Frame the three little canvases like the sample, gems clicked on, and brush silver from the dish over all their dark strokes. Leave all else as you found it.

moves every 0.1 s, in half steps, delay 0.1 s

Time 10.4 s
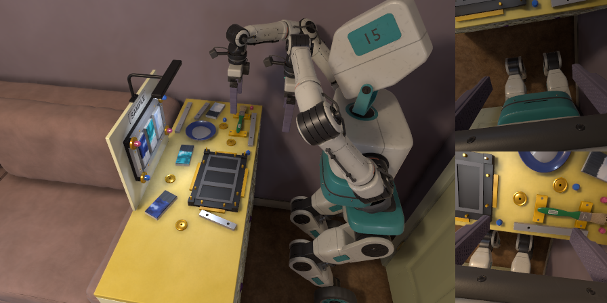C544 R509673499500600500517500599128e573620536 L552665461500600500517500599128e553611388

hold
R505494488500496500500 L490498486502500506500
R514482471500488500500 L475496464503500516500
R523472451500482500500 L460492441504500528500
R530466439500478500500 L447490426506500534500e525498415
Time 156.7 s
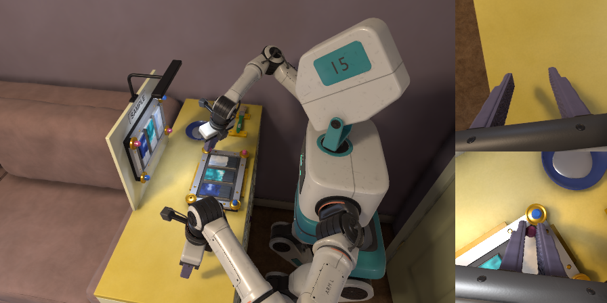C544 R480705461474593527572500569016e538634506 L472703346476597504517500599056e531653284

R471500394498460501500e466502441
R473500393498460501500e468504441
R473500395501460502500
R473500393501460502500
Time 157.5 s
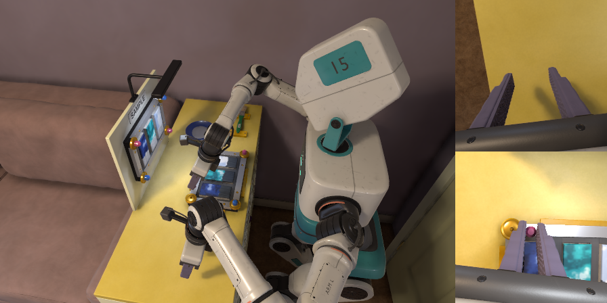C544 R468706416464593509523500597016e525638478 L472703346476597504517500599056e531653284

R492510471499488502500
R498502492
hold
hold
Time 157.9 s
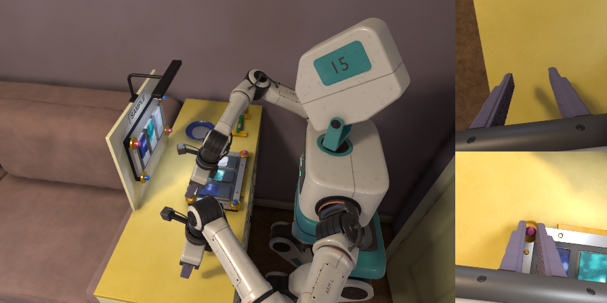C544 R467707412463593506517501598016e524639476 L472703346476597504517500599056e531653284

R500508500
R500514500
R500516500
R500516500
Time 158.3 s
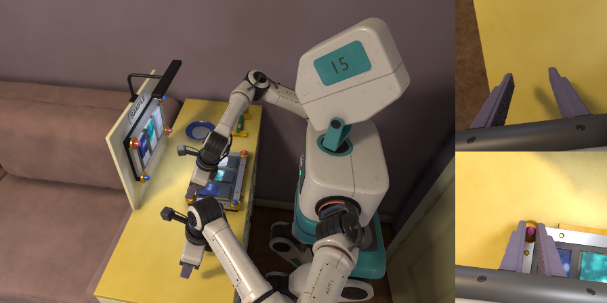C544 R467709412463593506518501598016e523640476 L472703346476597504517500599056e531653284

R500510500
hold
hold
R500502500499500498510
hold
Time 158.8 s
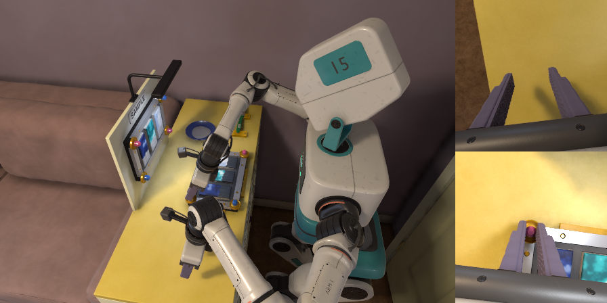C544 R467710412463593506518501598016e523641476 L472703346476597504517500599056e531653284

hold
hold
R500488500
R500470500
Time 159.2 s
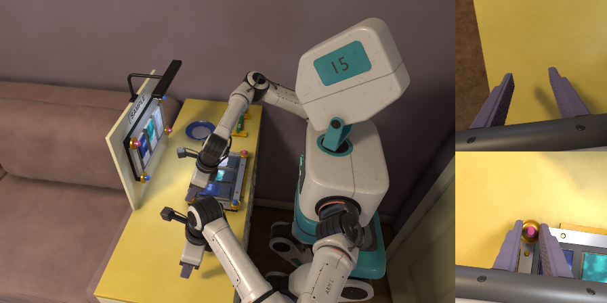C544 R467710412464593506517501598026e523641476 L472703346476597504517500599056e531653284

R501468502500500494500
R502486501498500478500
R502500499494500466500
R504504499495500462500
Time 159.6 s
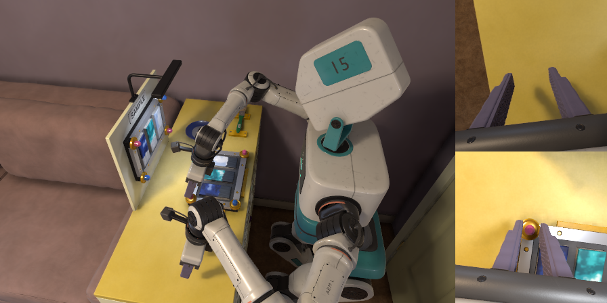C544 R467706412478597504518500598026e522642473 L472703346476597504517500599056e531653284

R504502499494500464500
R504502499496500472500
R502502501497500482500
hold
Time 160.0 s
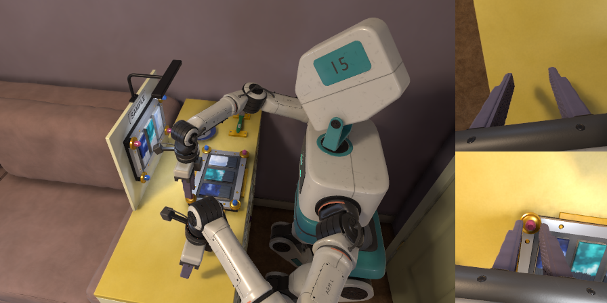C544 R468706412500600500518500598026e521647465 L472703346476597504517500599056e531653284

hold
R500500500502500501474
hold
R498500501500500500500
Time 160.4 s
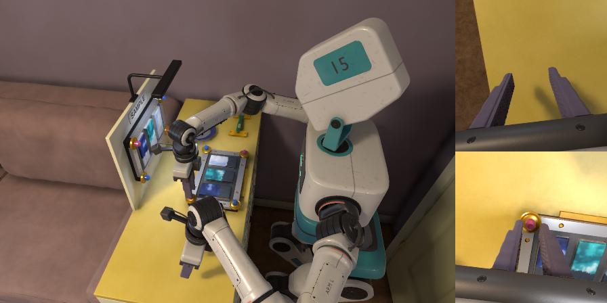C544 R468706412500600500517500598014e521647465 L472703346476597504517500599056e531653284

R498500501
hold
R501506498
R501512498
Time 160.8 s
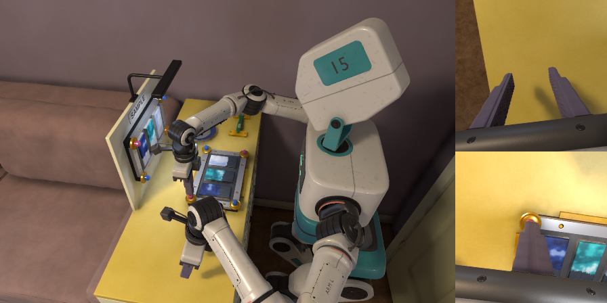C544 R468707412500600500517500598000e520647465 L472703346476597504517500599056e531653284

R500514500
R498510501
hold
hold
R500514500
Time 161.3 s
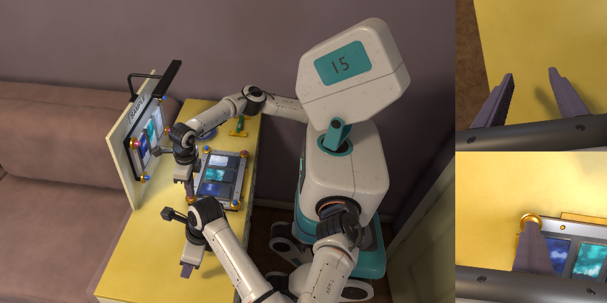C544 R468708412500600500517500598000e520648465 L472703346476597504517500599056e531653284

R500522500
R500530500
R500540500
R500548500
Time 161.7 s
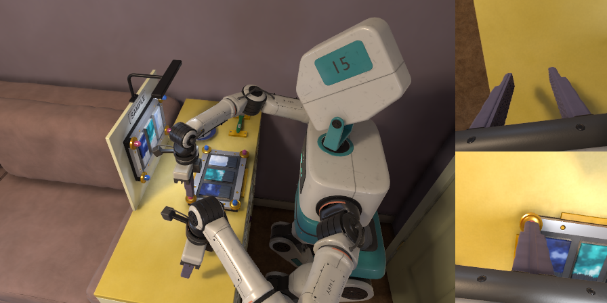C544 R468708412499600499518501598000e520648466 L472703346476597504517500599056e531653284

R500554500
R498554501
R496504499499500498510
R496504499499500498505
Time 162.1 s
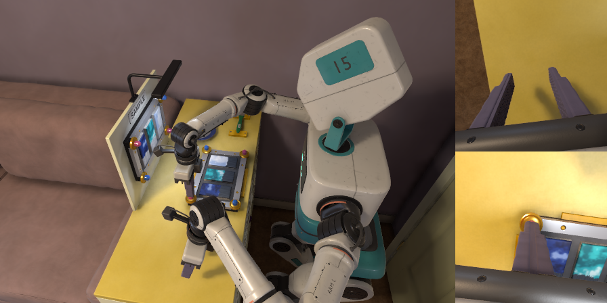C544 R468709412498600499518501598000e520649466 L473703346476597504517500599056e531653284

hold
hold
hold
hold
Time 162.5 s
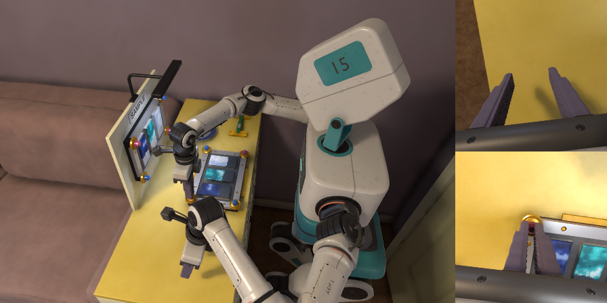C544 R467709411499600499518502598010e520649466 L472703346476597504517500599056e531653284

R501512504502500499500 L500502500
R502516501504498499500
R502502501
R502488501
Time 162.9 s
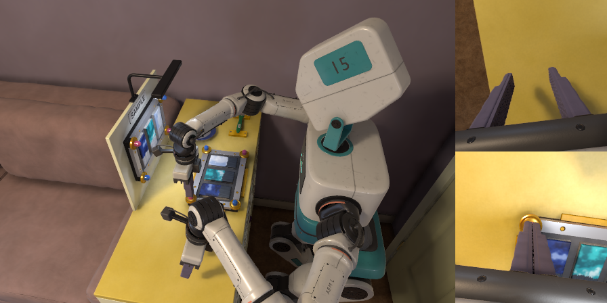C544 R468709412499600500517500598000e520648465 L472703346476597504517500599056e531653284

R502484501
hold
hold
hold
